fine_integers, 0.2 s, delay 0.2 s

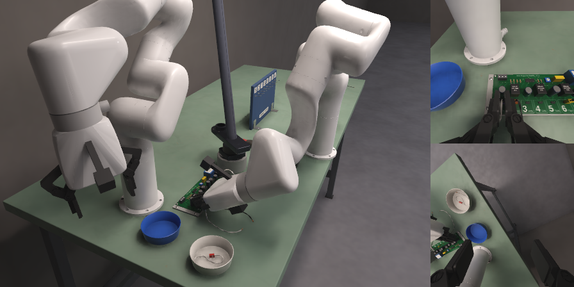R 313 -445 227, 8 10 -99, 8 -99 -9, 89. L 171 -190 37, -69 -48 -54, -57 82 0, 8. Camera 838 -482 594, -79 40 -47, 45 89 0
31337,-44507,22680,-30411,-1235,-1358,8899,17113,-18953,3730,6520,-20683,3580,770

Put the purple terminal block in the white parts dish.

31335,-44509,22685,-30411,-1234,-1359,8900,17200,-18997,4331,6534,-20695,3586,40
